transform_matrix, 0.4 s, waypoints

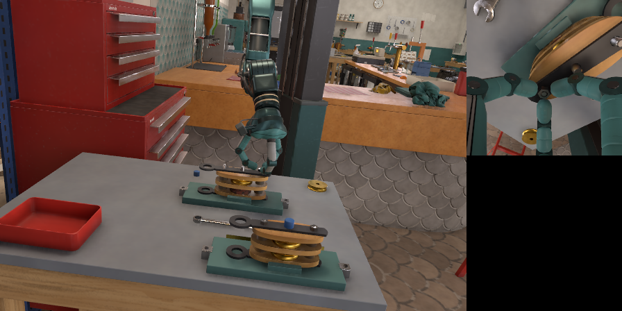R 203 478 942, 0 0 -100, -1 -100 0, 19, tips 0 -18 137, 15 9 137, -15 9 137. Base. Camera 544 1287 1277, -29 -90 -33, -96 28 10
matrix: 1.000 -0.007 -0.001 0.203 -0.007 -1.000 0.003 0.478 -0.001 -0.003 -1.000 0.942; gripper: 0.019; thumb: 0.000 -0.018 0.137; index: 0.015 0.009 0.137; middle: -0.015 0.009 0.137
base: 0.000 0.000 0.000

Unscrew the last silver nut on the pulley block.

matrix: 1.000 0.015 -0.001 0.203 0.015 -1.000 0.003 0.477 -0.001 -0.003 -1.000 0.941; gripper: 0.004; thumb: 0.000 -0.008 0.133; index: 0.005 0.003 0.131; middle: -0.005 0.002 0.131
